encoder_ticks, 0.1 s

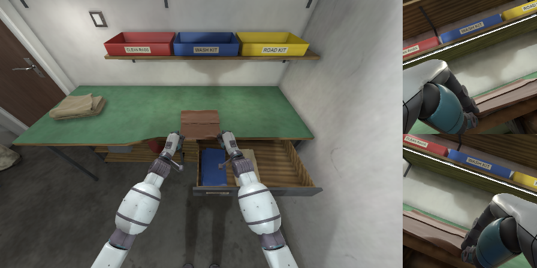R joints 16 11 -11 106 8 -14 13, 716 -115 822, 71 28 -64, 67 0 74, 0, tips 22 47 154, 30 61 154, 6 61 155. L joints 17 17 -16 105 -22 -12 48, 716 121 818, 74 -27 -62, -65 0 -76, 0, tips 22 -48 153, 31 -62 155, 6 -60 153. Torso joints 499. Base. Head 0 49. Camera 182 0 1464, 66 0 -75, 0 -100 0
2236,2168,1926,3254,2140,1891,2191,0,22,47,154,30,61,154,6,61,155,2246,2238,1866,3244,1793,1917,2589,0,22,-48,153,31,-62,155,6,-60,153,499,0,0,2048,2048,2601

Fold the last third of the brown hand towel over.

2233,2169,1926,3256,2140,1892,2191,14,22,28,154,30,84,156,5,85,156,2246,2239,1866,3244,1794,1916,2589,0,26,-80,139,28,-38,143,7,-53,149,499,0,0,2048,2048,2601
